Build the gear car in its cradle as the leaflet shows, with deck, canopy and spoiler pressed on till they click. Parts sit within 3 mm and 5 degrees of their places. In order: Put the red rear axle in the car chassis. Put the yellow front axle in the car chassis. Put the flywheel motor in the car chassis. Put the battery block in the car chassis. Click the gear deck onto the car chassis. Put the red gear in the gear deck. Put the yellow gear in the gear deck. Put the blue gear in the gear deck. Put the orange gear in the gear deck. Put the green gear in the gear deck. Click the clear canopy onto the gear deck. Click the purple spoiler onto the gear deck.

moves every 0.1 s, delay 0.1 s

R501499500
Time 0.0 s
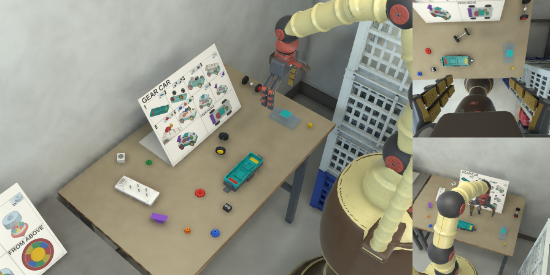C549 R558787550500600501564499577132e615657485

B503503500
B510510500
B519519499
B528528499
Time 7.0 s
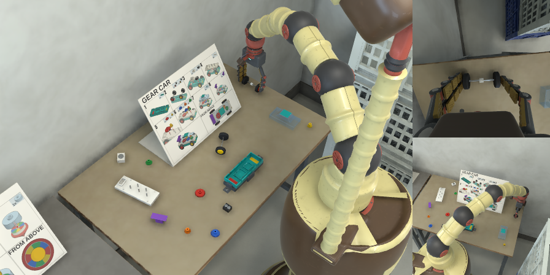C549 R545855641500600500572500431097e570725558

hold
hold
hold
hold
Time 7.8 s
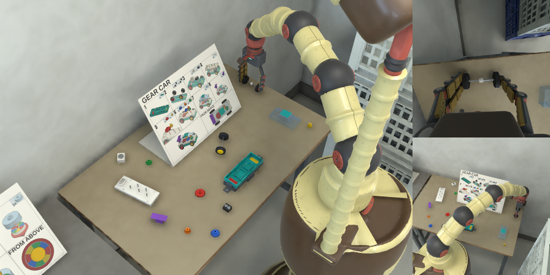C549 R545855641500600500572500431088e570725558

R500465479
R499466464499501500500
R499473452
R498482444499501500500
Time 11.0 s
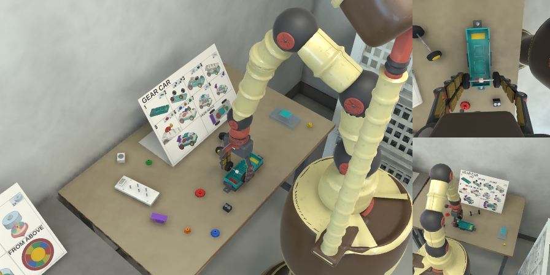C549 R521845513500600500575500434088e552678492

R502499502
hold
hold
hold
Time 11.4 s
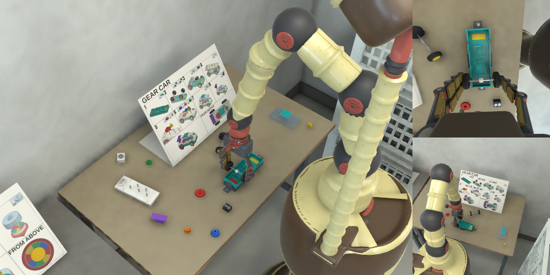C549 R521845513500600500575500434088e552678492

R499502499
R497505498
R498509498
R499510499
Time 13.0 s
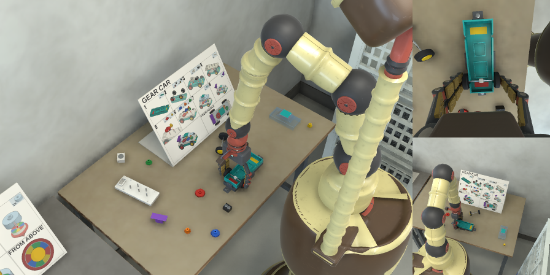C549 R520854512500600500575500434095e545685496

hold
R502497500
R501493500
R501487500
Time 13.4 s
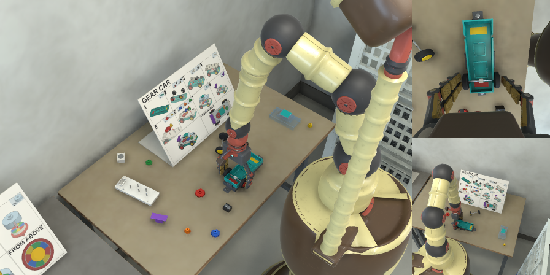C549 R520854512500600500575500434101e545685495

R501480500
R501477502500501500508
R499480510499508500500
R496485519499515500500
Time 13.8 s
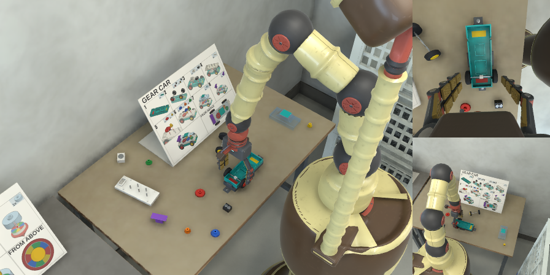C549 R520848513500600501575501434101e549680493

R494491527500519500500
R494495529500519500500
R494497529500519500500
R494497528500519500500
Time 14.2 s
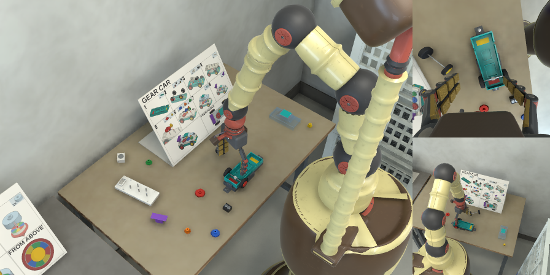C549 R518844522499600500557500418109e552679497

R494498528501520500500
R494499529501520500500
R494499529501519500500
R494499529500519500500
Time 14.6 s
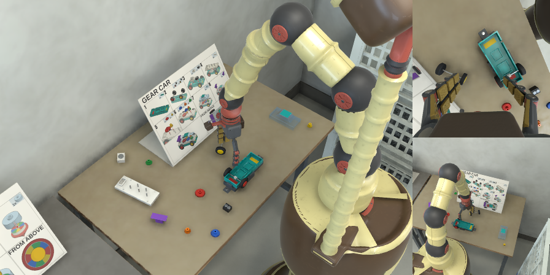C549 R515843534500600500532500405109e551681502

R494499528500519500500
R494500529501519500500
R494501529501519500500
R494503527501518500500
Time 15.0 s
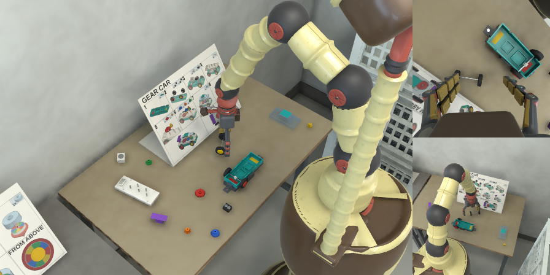C549 R512844547500600500501500400109e551684509

R495505522501515500500
R496506517501511500500
R499504509500506500500
hold
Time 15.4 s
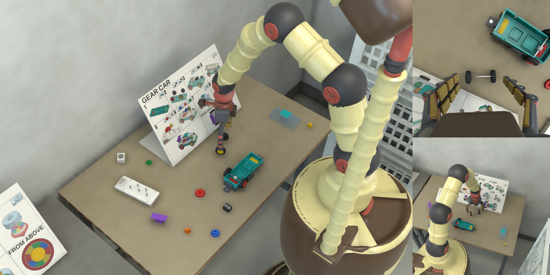C549 R510846555500600500483500401109e549689514

hold
hold
hold
hold
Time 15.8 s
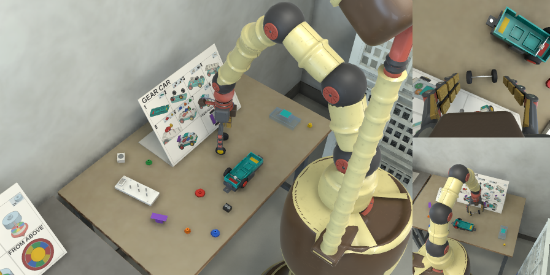C549 R510847556500600500481500402109e549689515

hold
R501498499
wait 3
R500506499
R499512499501500500500
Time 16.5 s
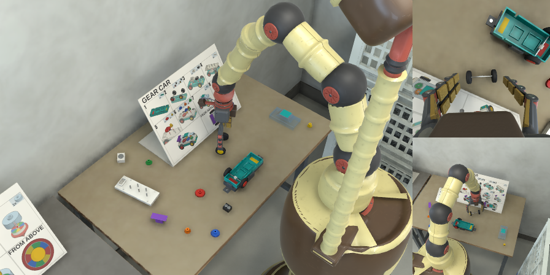C549 R510847556500600500481500402109e549689515

R499516499
R499513501
R501512500
R501509500
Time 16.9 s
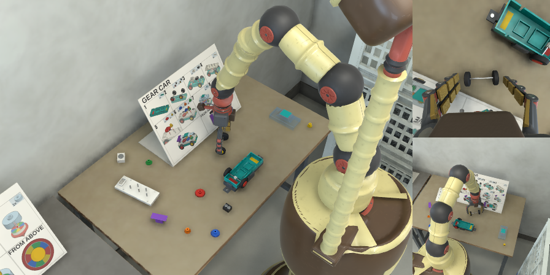C549 R509853556500600500481500402109e546693517

hold
R501500499
hold
R501499499500500500468
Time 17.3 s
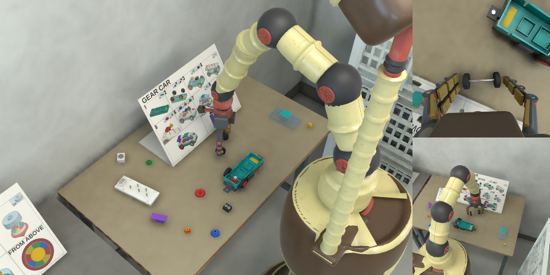C549 R509855556500600500481500402109e545695518

hold
hold
hold
hold
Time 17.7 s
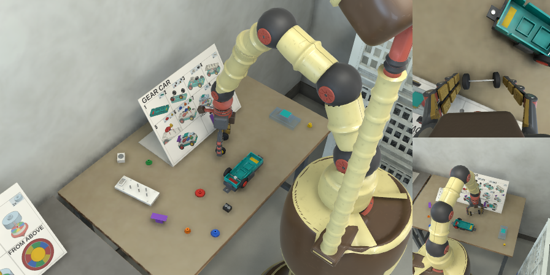C549 R509856556500600500481500402105e545695518

hold
hold
hold
hold
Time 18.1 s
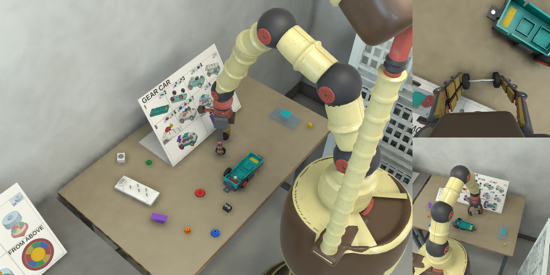C549 R509855556500600500481500402089e545695518

hold
R501497500
R501490500
R502481499
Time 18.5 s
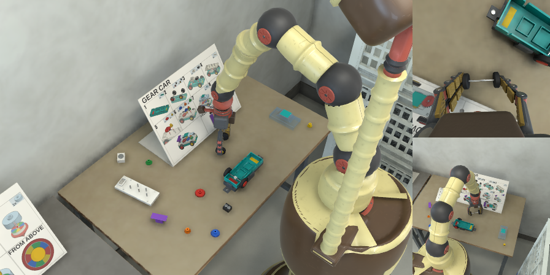C549 R509855556500600500481500402088e545695518

R504472497
R508468494500498500500
R512472491500491500500
R515481488499484500500
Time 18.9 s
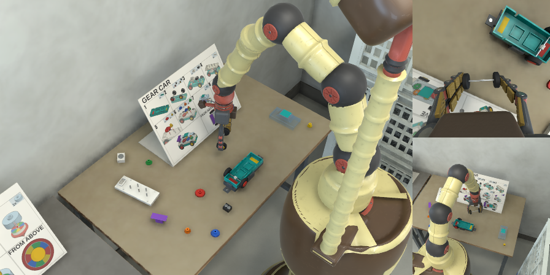C549 R511846555500600501482501402088e549688513

R516488486499481500500
R517492485499480500500
R518495484500480500500
R520497483500480499500
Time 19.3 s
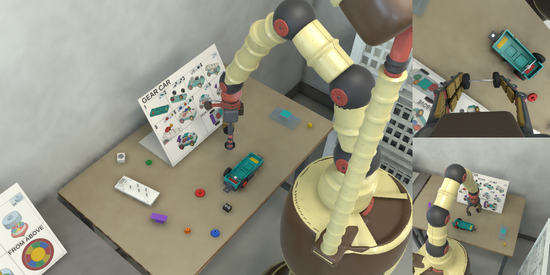C549 R516840550499600501507501400088e554682509

R520498484500481499500
R519498484499481500500
R519500484499480500500
R519500484500480500500
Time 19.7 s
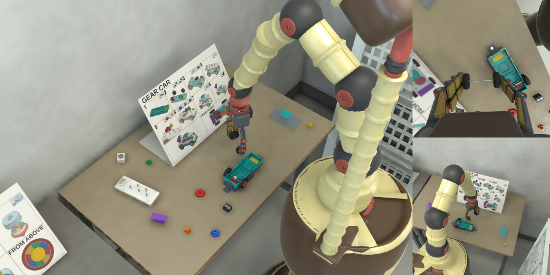C549 R523840544500600501531501405088e558679505

R519501484500480499500
R518501484500480500500
R519504484499480500500
R518507485499482500500
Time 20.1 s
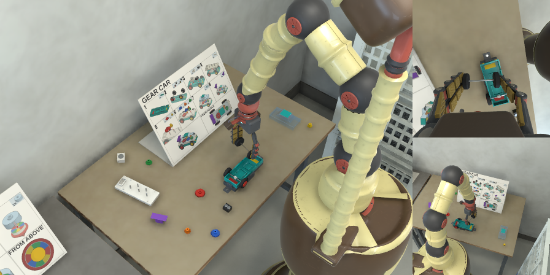C549 R530841537500600501557500418088e561677503

R513510489500487500500
R508512493500492500500
R504509497500496500500
hold
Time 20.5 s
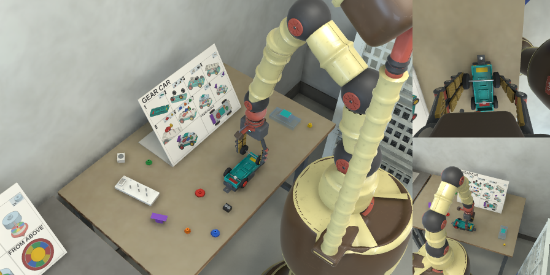C549 R536845531500600500575500433088e561678503

hold
hold
hold
hold
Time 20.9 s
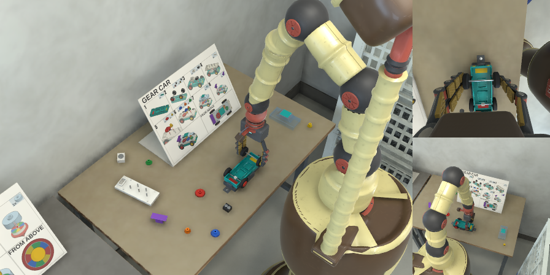C549 R536846531500600500575500434088e561679504

R502502500
R502506500
R502509500
R501509500
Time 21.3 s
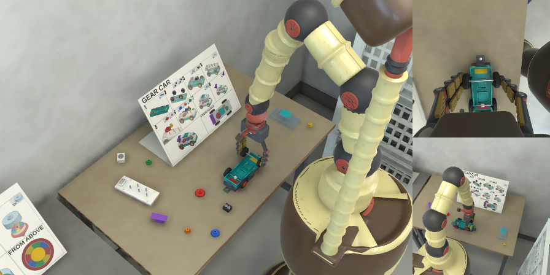C549 R537848531500600500575500434088e560680505

R502509499
R501509499
R501508500
R501507500
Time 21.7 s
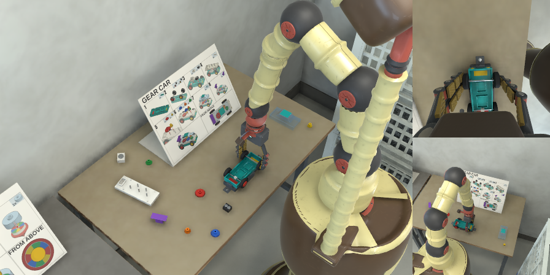C549 R537851531500600500575500434088e558683507

R501504500
hold
hold
R501500499500500500513
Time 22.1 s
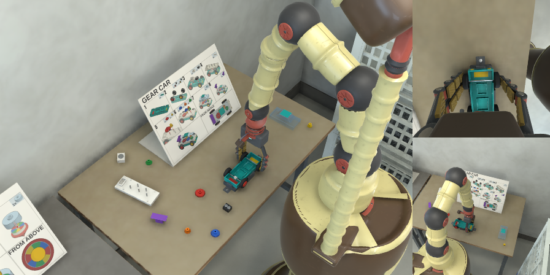C549 R537854532500600500575500434088e557685508

hold
hold
hold
hold
hold
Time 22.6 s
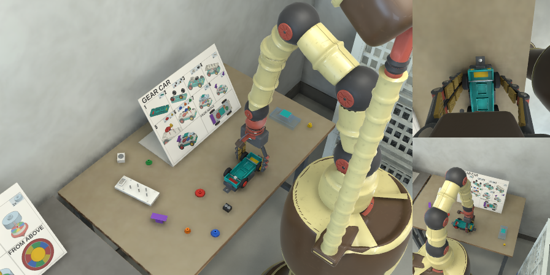C549 R537854531500600500575500434093e557685509

hold
hold
R501497500
R501490500
R501481500
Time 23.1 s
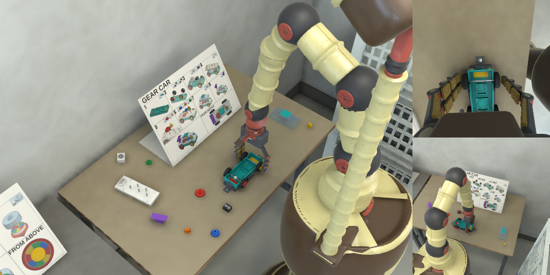C549 R537854531500600500575500434101e557685508

R501471500
R499466500500499500460
R492465499500495500460
R483469498499491500460
